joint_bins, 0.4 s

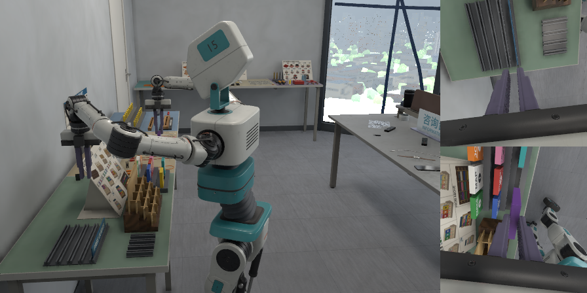R joints 120 45 -115 73 -59 94 -90, 517 -302 298, -7 16 -98, -91 -42 0, 15. L joints 128 61 -111 93 108 -101 -35, 451 370 322, 1 -1 -100, -91 -42 -1, 14. Torso joints 393. Base. Camera -471 1466 864, 33 -89 -31, -94 -34 0

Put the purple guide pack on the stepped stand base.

149 106 137 134 146 139 160 1 128 128 128 128 128 128 128 27 128 128 128 128
